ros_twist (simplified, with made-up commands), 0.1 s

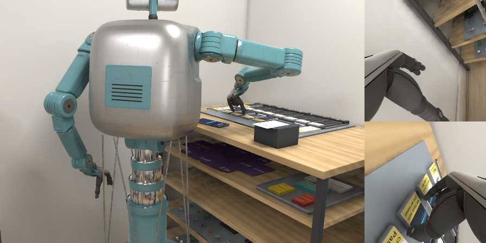R 496 -271 873, 33 -25 -91, 61 79 0, 41, tips 15 9 124, 15 85 126, 6 44 74. L 100 270 532, 14 0 -99, -99 0 -14, 96, tips 15 12 123, 21 -106 124, 4 -106 125. Base. Camera -1183 -568 1200, 92 32 -22, 33 -94 1

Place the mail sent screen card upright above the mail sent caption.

right_twist: {linear: {x: -0.003, y: -0.003, z: -0.030}, angular: {x: 0.00, y: 0.00, z: 0.00}}
right_gripper: {position: 0.037}
right_thumb: {thumb_x: 0.000, thumb_y: 0.019, thumb_z: 0.000}
right_index: {index_x: 0.000, index_y: -0.026, index_z: 0.000}
right_middle: {middle_x: 0.000, middle_y: 0.000, middle_z: 0.000}
left_twist: {linear: {x: 0.000, y: 0.000, z: 0.000}, angular: {x: 0.00, y: 0.00, z: 0.00}}
left_gripper: {position: 0.096}
left_thumb: {thumb_x: 0.000, thumb_y: 0.000, thumb_z: 0.000}
left_index: {index_x: 0.000, index_y: 0.000, index_z: 0.000}
left_middle: {middle_x: 0.000, middle_y: 0.000, middle_z: 0.000}
cmd_vel: {linear: {x: 0.000, y: 0.000}, angular: {z: 0.00}}
